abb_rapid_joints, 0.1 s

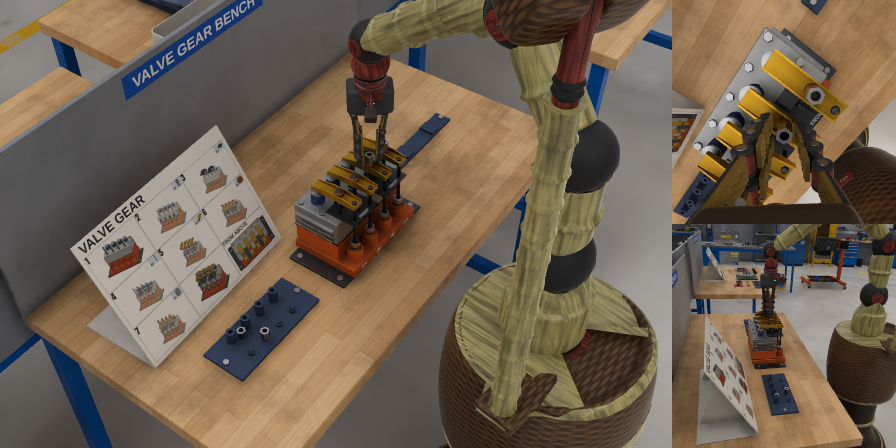R joints 7 0 30 100 0 50 36, 526 -56 229, 0 0 -100, -68 -74 0, 24. Torso joints 190. Base. Camera -424 941 1451, 50 -47 -72, -70 -71 -2
MoveAbsJ [6.6,0.1,29.7,99.5,0.2,50.3,35.7], vmax, fine, tool0;
g_MoveTo 24.4;
Set_torso [190.4];
Set_base [0.0,0.0,0.0];

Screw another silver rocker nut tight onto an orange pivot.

MoveAbsJ [6.4,0.1,29.7,99.6,-0.3,50.3,4.7], vmax, fine, tool0;
Set_base [0.2,-0.2,0.0];
